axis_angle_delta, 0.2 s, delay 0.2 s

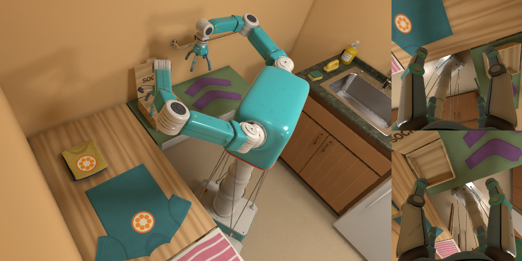R 461 -171 423, 0 1 -100, -100 1 0, 126, tips 0 -73 123, 72 0 123, 0 72 123, -72 0 123. L 459 220 418, -1 0 -100, 100 0 -1, 126, tips 0 73 123, 73 0 123, 0 -73 123, -73 0 123. Base. Camera -13 1045 1374, 21 -62 -76, -88 -46 14

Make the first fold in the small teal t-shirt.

right position: -0.1 0.1 0.0
left position: 0.0 0.1 0.0
base: 7.9 0.0 -0.2
